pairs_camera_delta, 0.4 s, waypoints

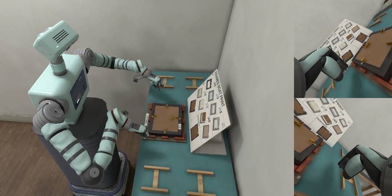R -5 208 1092, 36 73 58, 88 -6 -48, 0, tips 18 37 68, 15 40 104, 5 37 63. L 83 -56 1330, 40 78 49, -78 1 62, 0, tips 18 -37 68, 15 -39 104, 5 -37 63. Base. Camera 1017, -4 -71 -70

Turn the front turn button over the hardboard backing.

done
